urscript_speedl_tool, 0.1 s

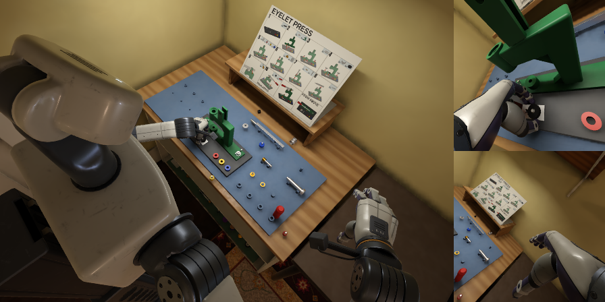R 316 562 171, 16 94 31, 44 -35 83, 96, tips 15 -12 123, 21 106 124, 4 106 125, -13 107 122, -28 104 102. L -66 920 622, 0 100 0, -31 0 -95, 36, tips 15 -19 124, 24 -64 125, 6 -74 125, -10 -40 66, -22 -39 59. Base. Camera 961, 4 86 52, 100 -5 0

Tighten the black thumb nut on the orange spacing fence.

speedl(in_tool([0.000, 0.000, 0.000, 0.00, 0.00, 0.00]), a=5) # right
rq_move(0) # right
set_thumb([0.000, 0.000, 0.000]) # right
set_index([0.000, 0.000, 0.000]) # right
set_middle([0.000, 0.000, 0.000]) # right
set_ring([0.000, 0.000, 0.000]) # right
set_little([0.000, 0.000, 0.000]) # right
speedl(in_tool([0.000, 0.000, 0.000, 0.00, 0.00, 0.00]), a=5) # left
rq_move(167) # left
set_thumb([0.000, 0.000, 0.000]) # left
set_index([0.000, 0.024, 0.000]) # left
set_middle([0.000, 0.000, 0.000]) # left
set_ring([0.000, 0.000, 0.000]) # left
set_little([0.000, 0.000, 0.000]) # left
set_base([0.000, 0.000, 0.00])
